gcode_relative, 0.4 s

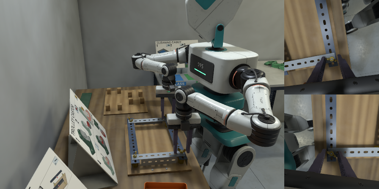R 278 -73 78, 0 0 -100, 92 -39 0, 43. L 351 218 79, 0 0 -100, -96 29 0, 43. Base. Camera 797 987 728, -30 -86 -41, -94 34 -2

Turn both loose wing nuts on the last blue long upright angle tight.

T1 G91 G1 X0.0 Y0.0 Z0.0 A0.1 B-0.2 C51.1 S42.6
T2 G91 G1 X0.0 Y0.0 Z0.4 A0.1 B0.0 C51.5 S42.8
